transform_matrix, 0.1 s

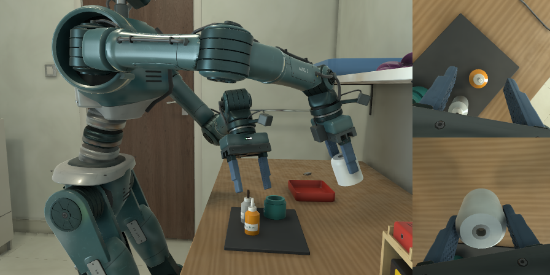R 599 -107 948, 36 9 -93, 26 -97 1, 57. L 386 -151 903, 21 -37 -91, -87 -49 0, 64. Base. Camera 376 -945 1129, -12 98 -14, 99 12 0
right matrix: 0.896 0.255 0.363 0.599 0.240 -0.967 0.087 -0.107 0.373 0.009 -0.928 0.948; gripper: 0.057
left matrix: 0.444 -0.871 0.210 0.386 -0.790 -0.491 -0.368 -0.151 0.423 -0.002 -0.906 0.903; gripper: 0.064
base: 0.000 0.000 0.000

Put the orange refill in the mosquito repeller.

right gripper: 0.047
left matrix: 0.442 -0.873 0.208 0.385 -0.791 -0.489 -0.368 -0.149 0.423 -0.002 -0.906 0.882; gripper: 0.048
